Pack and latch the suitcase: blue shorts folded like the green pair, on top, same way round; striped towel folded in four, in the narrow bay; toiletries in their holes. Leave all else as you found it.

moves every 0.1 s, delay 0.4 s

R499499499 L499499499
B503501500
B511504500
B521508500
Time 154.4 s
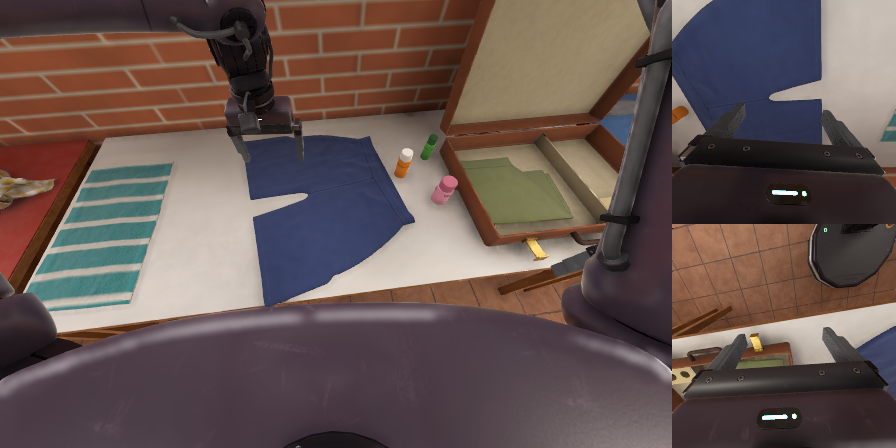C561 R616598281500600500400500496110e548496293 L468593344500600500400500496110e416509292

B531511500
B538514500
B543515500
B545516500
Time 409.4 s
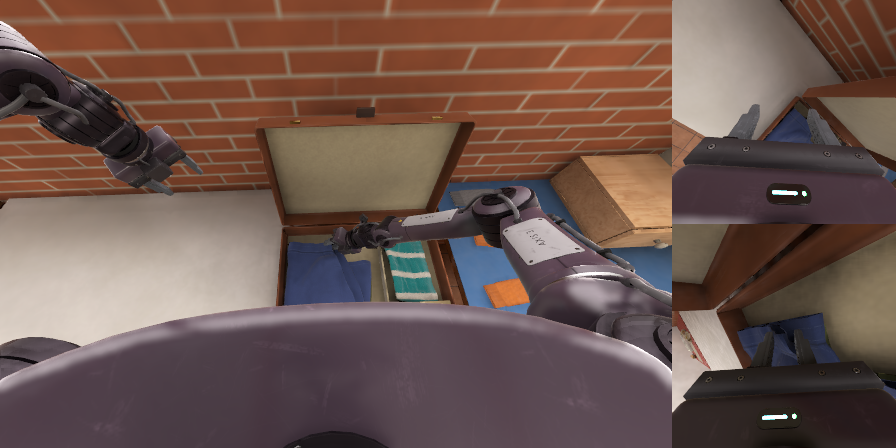C561 R496700336438576517574565480029e580587301 L414602335500596527575482564069e376531254

hold
R501499499500500500495
hold
hold
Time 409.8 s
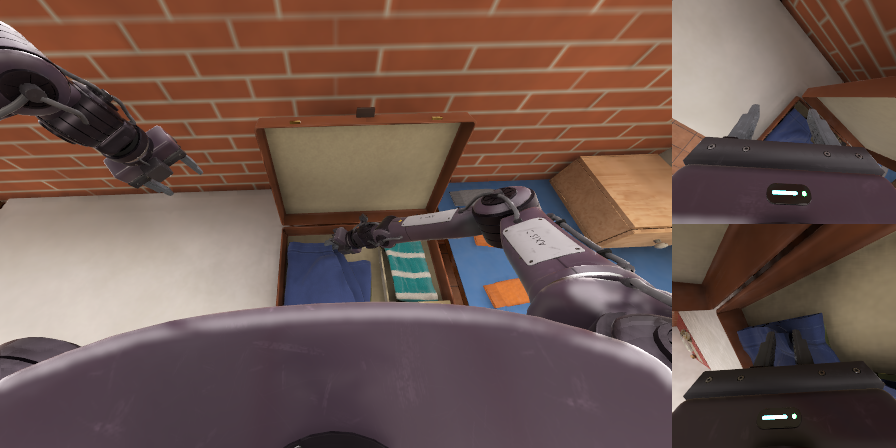C561 R496700336438577517574564480019e580587301 L414602335500596527575482564069e376531254

hold
R501499499500500500496
hold
R501499499500500500497
hold
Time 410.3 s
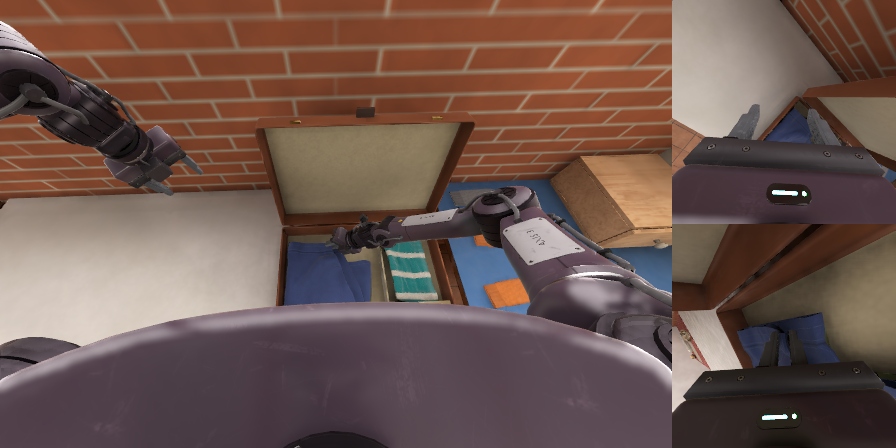C561 R496700336438577517574564480014e580586301 L414602335500596527575482564069e376531254

R501499499500500501497
hold
hold
hold
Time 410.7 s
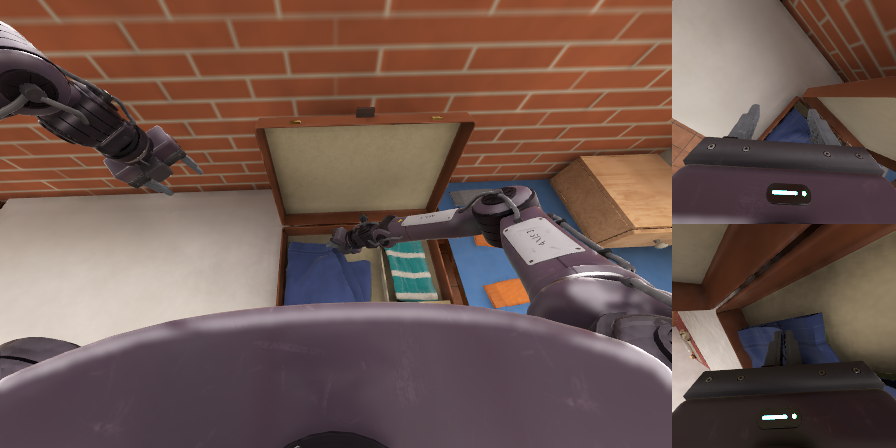C561 R496700336438577517574564480004e580586301 L414602335500596527575482564069e376531254

hold
R501500499500500500505
hold
hold
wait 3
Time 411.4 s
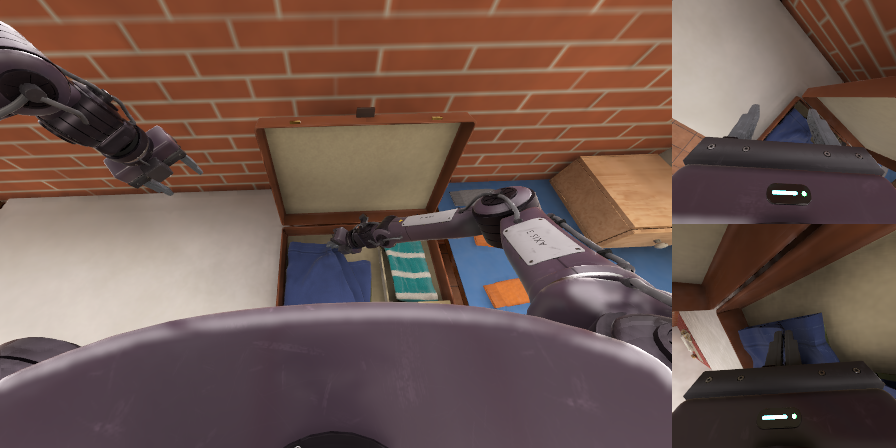C561 R496700336438577517574564480003e580587301 L414602335500596527575482564069e376531254

R502499499
R504500500
R505500501
R507501501
R507501501
R507501501
R507501502
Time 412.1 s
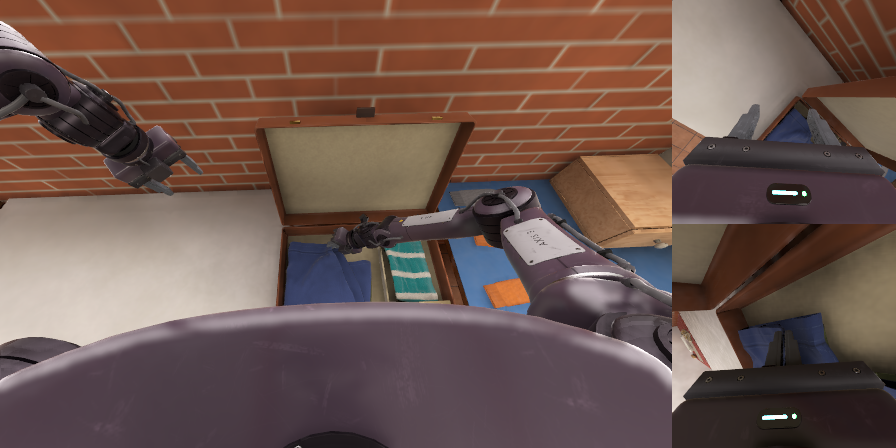C561 R496700337438576517574564480003e581587301 L414602335500596527575482564069e376531254

R508501502
R507501501
R506500501
R504500500
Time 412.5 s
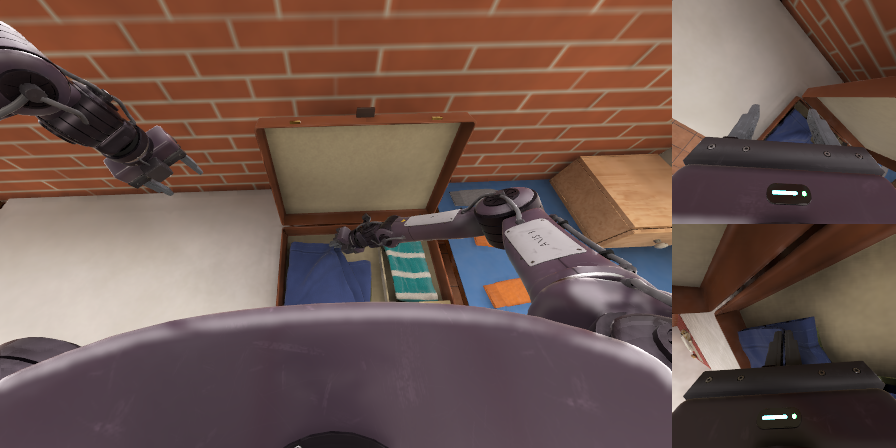C561 R499701337438576517574564480003e581587300 L414602335500596527575482564069e376531254

R503500500
hold
hold
R503500500
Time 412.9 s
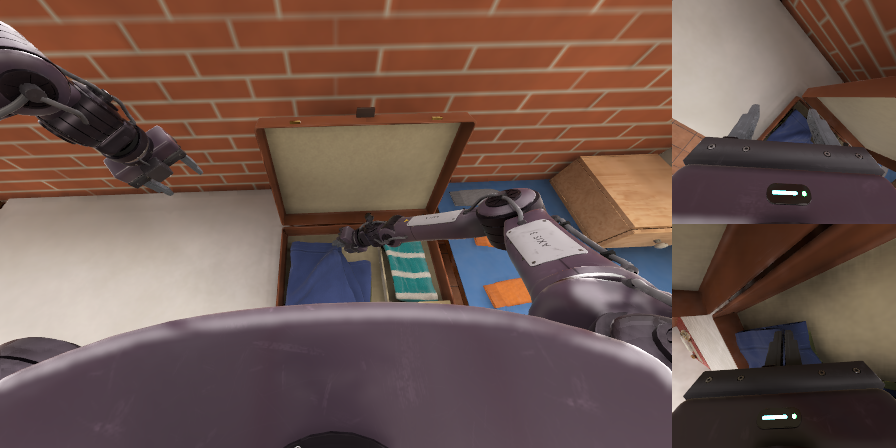C561 R501701338438576517574564480003e582587300 L414602335500596527575482564069e376531254

R504501500
hold
hold
hold
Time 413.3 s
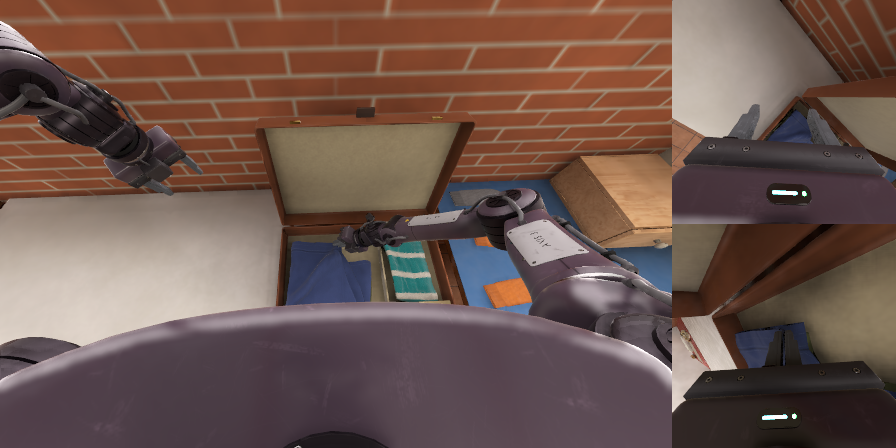C561 R502702339438576517574564480003e583587300 L414602335500596527575482564069e376531254

R501499499501500500512
hold
R501499499500500500500
hold
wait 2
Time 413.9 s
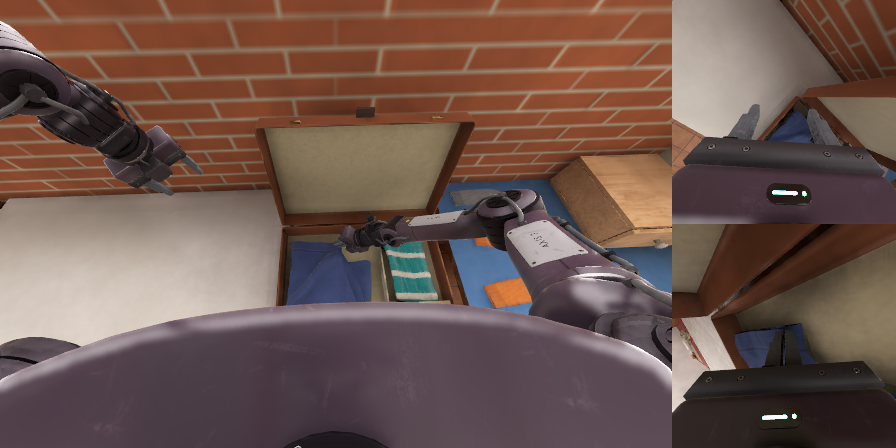C561 R503702339438576517574564480003e583587300 L414602335500596527575482564069e376531254

hold
hold
R505499499
R509499500
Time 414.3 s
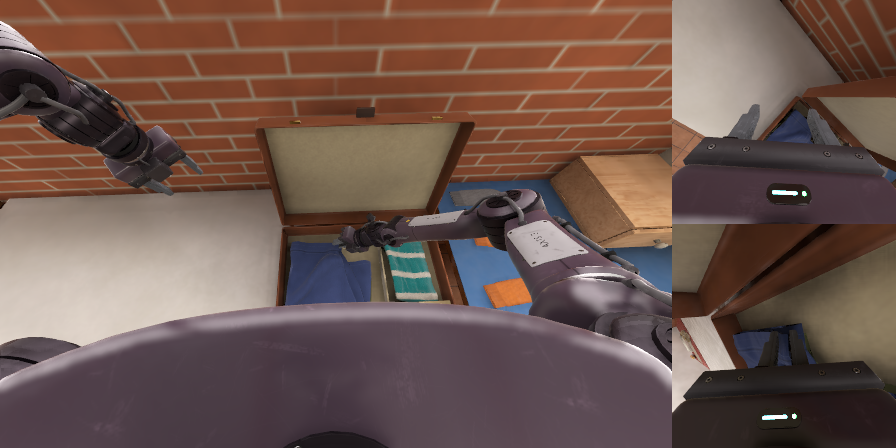C561 R503702339438577517574564480015e583587300 L414602335500596527575482564069e376531254

R512499500e507501496
R514498499
R514497499
R513496499500500500504
R511493498
